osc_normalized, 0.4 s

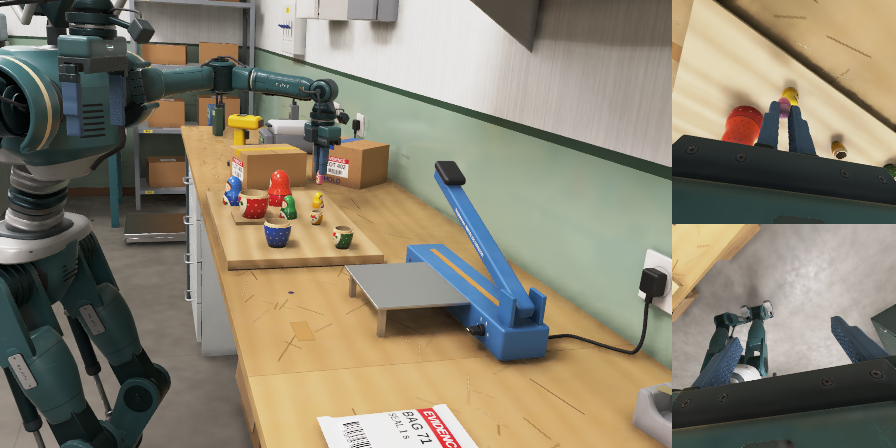R 312 -365 1222, 0 0 -100, 0 -100 0, 110. L 489 464 1003, 0 0 -100, 71 -71 0, 12. Base. Camera 813 -1259 1373, -15 95 -28, 98 17 5

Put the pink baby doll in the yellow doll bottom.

[0.000, 0.000, 0.000, 0.000, 0.000, 0.000, -1.00, 0.090, -0.557, -0.011, 0.000, 0.000, 0.000, 0.85, 0.000, 0.000, 0.000]
